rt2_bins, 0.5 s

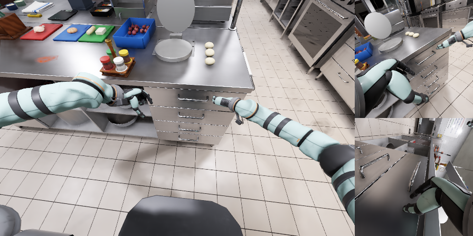R 670 -146 789, 83 2 -56, 7 99 14, 12, tips 13 22 106, 13 57 107, 6 36 59. L 462 159 932, -9 -42 -91, -98 19 1, 38, tips 13 -5 105, 13 -74 106, 6 -36 63. Base. Head 6 46. Camera 156 8 1326, 57 7 -82, 10 -100 -2

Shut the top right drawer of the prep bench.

0 78 126 147 133 160 120 104 128 125 127 128 131 127 128 128 128 128 128 128 128 128 128 105 128 129 128 128 127 128 128 128 128 128 128 128 128 128
